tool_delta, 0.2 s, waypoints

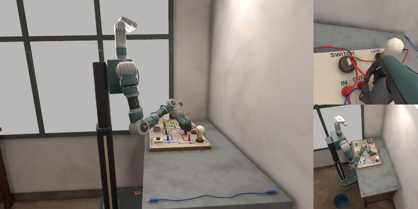R 199 475 1211, 11 99 11, 75 0 -67, 0, tips 17 35 107, 19 57 109, 7 44 64, -10 41 57, -21 40 52. Base. Camera 1323, 0 22 98, 100 2 0

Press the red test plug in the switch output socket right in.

R496499510500499500499t504524483i505476481m500501498r500500500l500500500 B500500500
